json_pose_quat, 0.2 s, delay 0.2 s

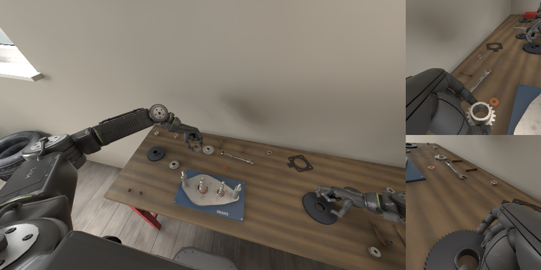R 414 -385 859, -29 44 -85, 83 56 0, 30, tips 13 10 91, 13 69 91, 5 37 62, -8 34 56, -18 33 50. L 489 133 966, -40 -40 -82, -71 70 0, 18, tips 13 -18 104, 13 -59 105, 6 -38 53, -9 -36 47, -18 -35 43. Base. Camera 132 18 1428, 67 16 -72, 23 -97 0
{"right": {"position": [0.414, -0.385, 0.859], "rotation": [0.243, -0.453, -0.848, -0.129], "gripper": 0.030, "thumb": [0.013, 0.010, 0.091], "index": [0.013, 0.069, 0.091], "middle": [0.005, 0.037, 0.062], "ring": [-0.008, 0.034, 0.056], "little": [-0.018, 0.033, 0.050]}, "left": {"position": [0.489, 0.133, 0.966], "rotation": [0.275, 0.368, -0.881, 0.114], "gripper": 0.018, "thumb": [0.013, -0.018, 0.104], "index": [0.013, -0.059, 0.105], "middle": [0.006, -0.038, 0.053], "ring": [-0.009, -0.036, 0.047], "little": [-0.018, -0.035, 0.043]}, "base": [0.000, 0.000, 0.000]}

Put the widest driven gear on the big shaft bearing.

{"right": {"position": [0.414, -0.385, 0.852], "rotation": [0.239, -0.456, -0.848, -0.129], "gripper": 0.031, "index": [0.013, 0.068, 0.091], "ring": [-0.009, 0.033, 0.055], "little": [-0.017, 0.032, 0.050]}, "left": {"position": [0.416, 0.046, 0.967], "rotation": [0.289, 0.262, -0.917, 0.083], "gripper": 0.003, "thumb": [0.015, -0.033, 0.101], "index": [0.015, -0.044, 0.101], "little": [-0.018, -0.035, 0.044]}}
